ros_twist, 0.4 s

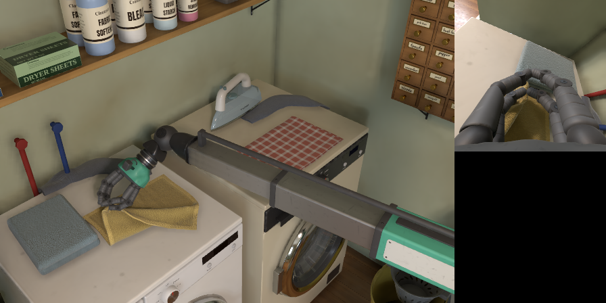R 1044 359 119, 14 83 -54, 91 10 40, 0, tips 18 -2 147, 18 7 148, -18 0 145, -18 -14 145. Camera 73 839 1062, 57 -56 -60, -71 -70 -2

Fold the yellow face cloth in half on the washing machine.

twist: {linear: {x: 0.080, y: 0.007, z: -0.087}, angular: {x: -0.48, y: -0.19, z: 0.48}}
gripper: {position: 0.000}
thumb: {thumb_x: 0.000, thumb_y: 0.000, thumb_z: 0.000}
index: {index_x: 0.000, index_y: 0.000, index_z: 0.000}
middle: {middle_x: 0.000, middle_y: 0.000, middle_z: 0.000}
ring: {ring_x: 0.000, ring_y: 0.000, ring_z: 0.000}
